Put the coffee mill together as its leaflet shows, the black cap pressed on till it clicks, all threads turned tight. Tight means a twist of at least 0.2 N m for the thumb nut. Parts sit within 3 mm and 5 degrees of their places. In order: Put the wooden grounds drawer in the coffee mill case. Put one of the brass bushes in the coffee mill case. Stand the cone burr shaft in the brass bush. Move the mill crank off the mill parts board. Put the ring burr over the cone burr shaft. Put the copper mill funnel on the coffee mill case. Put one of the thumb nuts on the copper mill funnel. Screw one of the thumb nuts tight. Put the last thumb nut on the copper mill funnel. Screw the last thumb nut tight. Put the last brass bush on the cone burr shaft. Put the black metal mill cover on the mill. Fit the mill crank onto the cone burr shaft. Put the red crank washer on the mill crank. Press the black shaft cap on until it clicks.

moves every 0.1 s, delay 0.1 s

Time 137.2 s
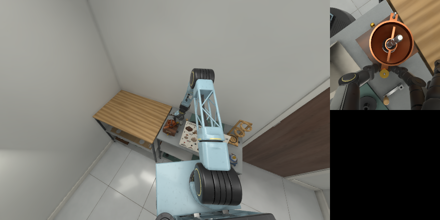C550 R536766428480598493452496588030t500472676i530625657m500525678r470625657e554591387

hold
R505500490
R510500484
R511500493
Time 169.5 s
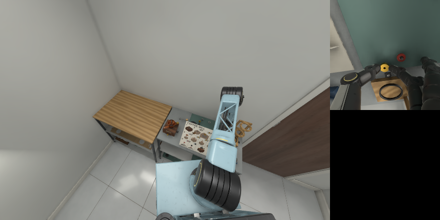C550 R664785401510599496557498582020t500476676i530600674m500520678r470602673e605616379

R500492500i500498501r500496501
R500496500t500506498r500496501
hold
hold
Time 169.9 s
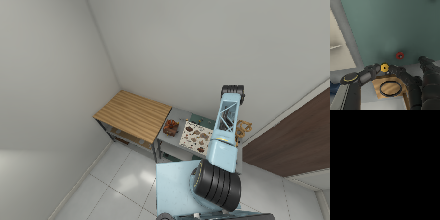C550 R664782401510599496557498582020t500476676i530597676m500520678r470596675e605613379

hold
R500496500
R500491500500499500500e496493501
R498480501500495500500
R494469502500490500500
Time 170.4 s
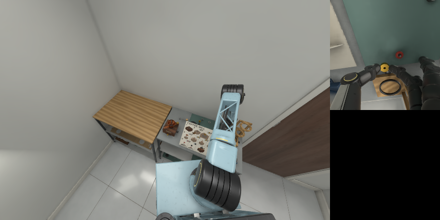C550 R664780401510599496556498583020t500476676i530597676m500520678r470595676e604612379

R485463505500486500500
R475465507500483500500
R465472511499479500500
R459478513499476500500
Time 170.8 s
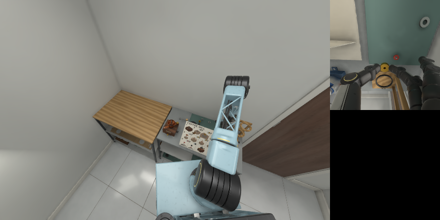C550 R657765404511599499536497593020t500476676i530597676m500520678r470595676e601596377

R454482514499476500500
R452482515500478500500
R451482515500479500500
R450481516499479501500
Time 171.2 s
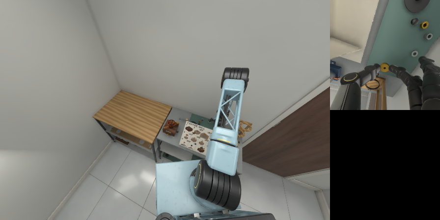C550 R637757410511599503502497600020t500476676i530597676m500520678r470595676e593584377

R450482516499478501500
R451482516500478500500
R451482515500479500500e469481500
R451481515499479500500
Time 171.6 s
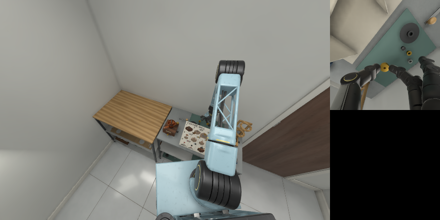C550 R615749416510599506469497595020t500476676i530597676m500520678r470595676e582575377

R451482516499479500500
R451482516500479500500
R451482513500478501500
R450481512500477501500
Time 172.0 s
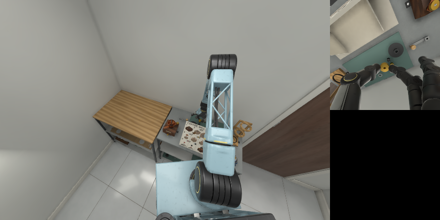C550 R594741423508599508441498581020t500476676i530597676m500520678r470595676e568567376

R450481509500476500500
R449481507500477500500
R449481504500485500500
R449481502500494500500
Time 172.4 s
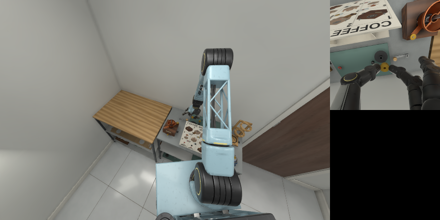C550 R573733427504599510417498556020t500476676i530597676m500520678r470595676e559560373

R448482498
R448482496
R449482493499500500500e458486486
R450481491e459486484
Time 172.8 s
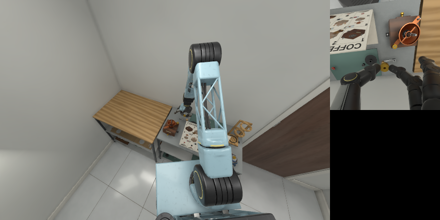C550 R550725425504599510416498554020t500476676i530597676m500520678r470595676e543553368

R449482490e460486482
R450482489e462486480
R450482488e463487479
R450481489e464487478
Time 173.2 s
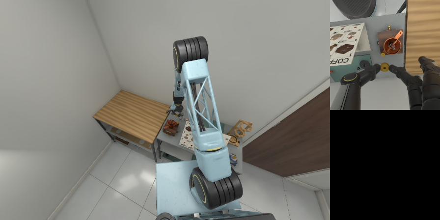C550 R529717421504599510416498554020t500476676i530597676m500520678r470595676e525547360

R451482488e465489478
R453484488e468491477
R460486491e474493480
R469489493e480495484
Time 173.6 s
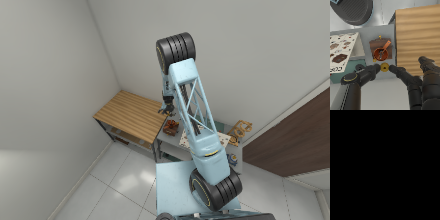C550 R508710416504599510416498554020t500476676i530597676m500520678r470595676e511542351

R481492496e488496490
R490497498e494498495
R496499499e498499499
hold
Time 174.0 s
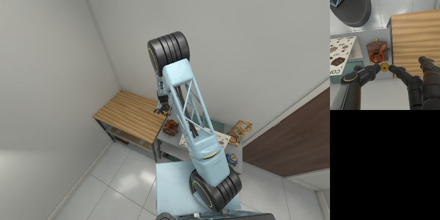C550 R501707414505599510416499554020t500476676i530597676m500520678r470595676e505540346

R500499500500500501500
hold
R501500500
hold
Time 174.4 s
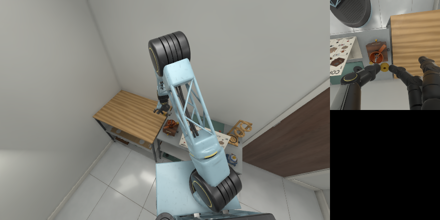C550 R500707414504599510416498554020t500476676i530597676m500520678r470595676e505540346

hold
R501502500e497503498
R501507500e497508498
R500513500e499514499
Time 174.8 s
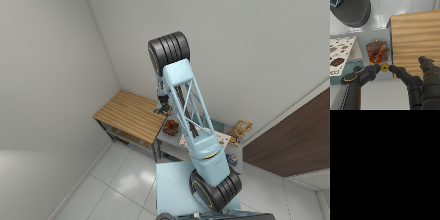C550 R501707414504599510416498554020t500476676i530597676m500520678r470595676e505540346

R499518500e500518500
R500523500e499522501
R500527500e499525503
R500526500e500524502
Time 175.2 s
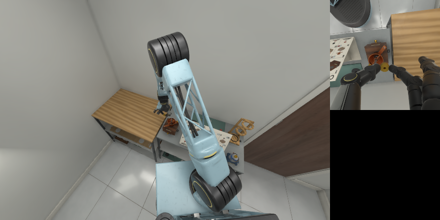C550 R500708414504599510416498554020t500476676i530597676m500520678r470595676e504540346

R500522500e500522500
R500520500e500520499
R500520500e500520500
R500519500e500520500
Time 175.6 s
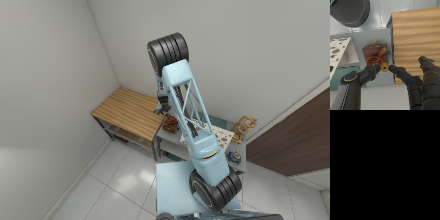C550 R500709414504599510416498554020t500476676i530597676m500520678r470595675e504540347

R500520500e500520500
R500519499e501520499
R500520500e501521499
R501522500e500522500
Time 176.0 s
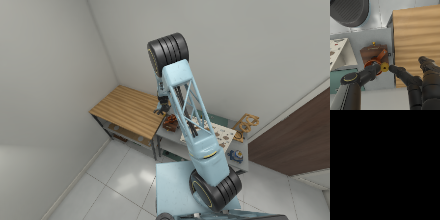C550 R500709414504599510416498554020t500476676i530597676m500520678r470595675e504540347

R501522500e500522501
R500521500e500521500
R500520500e500521499
R500521500e500521499
